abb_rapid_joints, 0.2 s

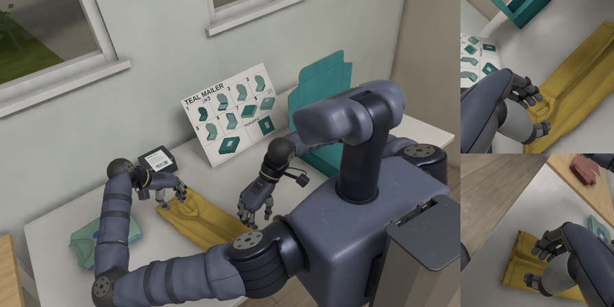R joints 73 14 -73 125 77 -73 10, 286 101 133, 0 0 -100, -12 99 0, 30, tips 15 25 125, 21 69 125, 4 69 125, -13 70 121, -28 72 109. L joints 61 62 -47 94 108 -86 -54, 499 293 137, 0 0 -100, -11 99 0, 33, tips 15 -23 124, 21 -70 125, 4 -71 125, -13 -70 122, -28 -73 109. Torso joints 615. Base. Camera -266 367 902, 72 -28 -63, -46 -88 -14
T_ROB_R: MoveAbsJ [73.5,14.0,-73.4,125.0,76.9,-72.8,10.3], vmax, fine, tool0;
T_ROB_R: g_MoveTo 29.5;
T_ROB_R: Set_thumb [15.1,24.8,124.6];
T_ROB_R: Set_index [21.0,69.4,125.4];
T_ROB_R: Set_middle [4.0,69.2,125.1];
T_ROB_R: Set_ring [-12.6,69.9,121.4];
T_ROB_R: Set_little [-28.0,71.9,109.2];
T_ROB_L: MoveAbsJ [60.6,61.5,-46.6,94.1,107.7,-86.3,-54.4], vmax, fine, tool0;
T_ROB_L: g_MoveTo 32.6;
T_ROB_L: Set_thumb [15.1,-23.0,124.2];
T_ROB_L: Set_index [20.8,-70.5,125.1];
T_ROB_L: Set_middle [3.7,-70.7,125.2];
T_ROB_L: Set_ring [-12.5,-70.4,121.8];
T_ROB_L: Set_little [-27.7,-73.0,109.0];
Set_torso [615.1];
Set_base [0.0,0.0,0.0];

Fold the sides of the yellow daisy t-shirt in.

T_ROB_R: MoveAbsJ [73.4,14.1,-73.4,125.0,76.9,-72.8,10.2], vmax, fine, tool0;
T_ROB_R: g_MoveTo 29.8;
T_ROB_R: Set_thumb [15.3,25.0,124.6];
T_ROB_R: Set_index [21.0,69.5,125.4];
T_ROB_R: Set_middle [4.0,68.9,125.8];
T_ROB_R: Set_ring [-12.6,70.0,121.3];
T_ROB_R: Set_little [-28.0,72.0,109.2];
T_ROB_L: MoveAbsJ [60.4,60.1,-47.2,93.5,106.2,-85.0,-53.2], vmax, fine, tool0;
T_ROB_L: g_MoveTo 26.0;
T_ROB_L: Set_thumb [15.1,-28.5,123.8];
T_ROB_L: Set_index [20.8,-67.5,125.1];
T_ROB_L: Set_middle [3.7,-68.2,125.2];
T_ROB_L: Set_ring [-12.5,-67.4,121.8];
T_ROB_L: Set_little [-27.7,-70.0,109.0];
Set_base [0.1,0.0,0.0];
